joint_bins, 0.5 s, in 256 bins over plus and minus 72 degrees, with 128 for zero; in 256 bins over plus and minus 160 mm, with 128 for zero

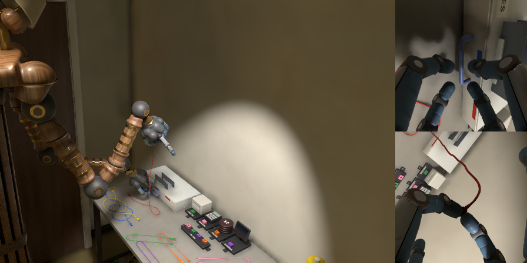R joints 18 21 -12 132 27 -115 13, 660 -218 534, 56 28 -78, 82 -7 56, 4, tips 0 -11 163, 116 0 177, 0 12 163, -116 0 177. L joints -24 10 1 74 -18 -49 -105, 741 41 71, 61 0 -79, 55 71 43, 36, tips 0 28 179, 28 0 179, 0 -28 179, -28 0 179. Torso joints 676. Base. Camera -198 -1619 1277, 57 72 -38, 80 -60 6

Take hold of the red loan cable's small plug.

160 151 90 129 152 128 159 0 128 128 128 128 128 128 128 128 128 128 128 128 128 128 128 129 128 128 128 48 128 128 128 128 128 128 128 128 128 128 128 128 127 128 128 128
